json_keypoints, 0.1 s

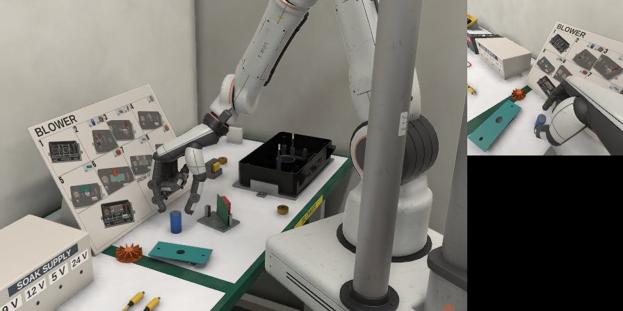R 469 228 67, -26 22 -94, 64 77 0, 24, tips 21 34 177, 21 98 178, 9 62 106, -14 57 93, -30 55 85. Camera -547 705 632, 79 -49 -37, -53 -85 0
{"arm": {"points": [499.9, 202.5, 180.0, 454.8, 211.6, 67.1, 483.1, 245.4, 67.1], "thumb": [20.9, 34.5, 176.9], "index": [21.4, 97.7, 178.2], "middle": [9.0, 61.9, 105.7], "ring": [-13.8, 57.1, 93.5], "little": [-30.3, 55.5, 84.7]}}

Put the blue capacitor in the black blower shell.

{"arm": {"points": [501.5, 203.0, 166.0, 455.2, 212.2, 53.4, 483.7, 246.2, 53.2], "thumb": [21.0, 34.3, 177.1], "index": [21.1, 98.3, 178.3], "middle": [8.8, 61.8, 105.1], "ring": [-13.9, 57.2, 93.6], "little": [-30.1, 55.6, 84.9]}}
